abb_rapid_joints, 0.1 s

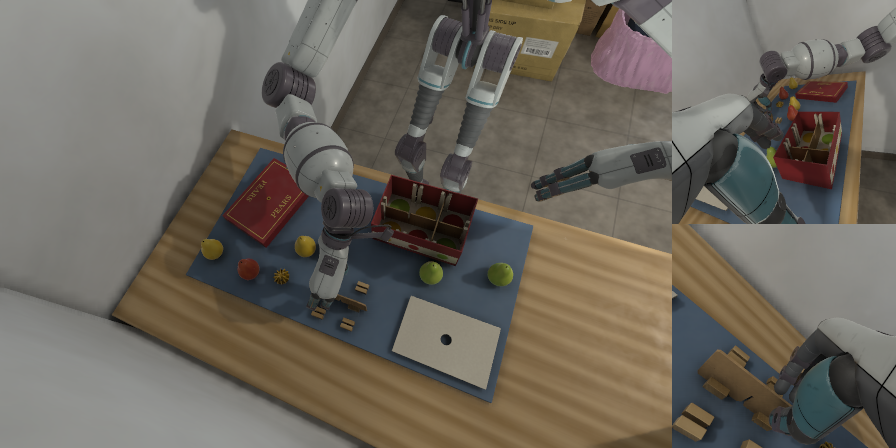R joints 67 16 -61 89 13 -81 43, 792 46 72, 10 -19 -98, 98 19 6, 17, tips 21 39 153, 30 77 154, 5 77 154. L joints -7 50 44 129 104 -86 -21, 385 401 274, -9 -33 -94, -72 67 -17, 119, tips 21 14 152, 30 -130 154, 6 -130 154. Torso joints 510. Base. Camera 930 300 965, -30 -34 -89, -55 83 -13
T_ROB_R: MoveAbsJ [67.2,16.0,-60.8,89.3,12.6,-80.5,43.1], vmax, fine, tool0;
T_ROB_R: g_MoveTo 17.2;
T_ROB_R: Set_thumb [21.4,39.4,153.4];
T_ROB_R: Set_index [29.6,76.9,154.4];
T_ROB_R: Set_middle [5.3,77.0,154.1];
T_ROB_L: MoveAbsJ [-6.8,50.0,44.2,128.9,104.4,-85.6,-20.8], vmax, fine, tool0;
T_ROB_L: g_MoveTo 119.0;
T_ROB_L: Set_thumb [21.4,13.6,151.9];
T_ROB_L: Set_index [29.9,-129.7,153.6];
T_ROB_L: Set_middle [5.8,-130.2,154.5];
Set_torso [510.1];
Set_base [0.0,0.0,0.0];

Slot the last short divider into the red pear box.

T_ROB_R: MoveAbsJ [66.8,16.0,-60.9,88.9,12.3,-79.9,43.2], vmax, fine, tool0;
T_ROB_R: Set_thumb [21.4,39.8,153.1];
T_ROB_R: Set_middle [5.4,76.2,154.1];
T_ROB_L: Set_thumb [21.3,13.5,151.9];
T_ROB_L: Set_index [29.9,-129.5,153.6];
T_ROB_L: Set_middle [5.8,-130.0,154.5];
Set_base [0.0,-0.1,0.0];
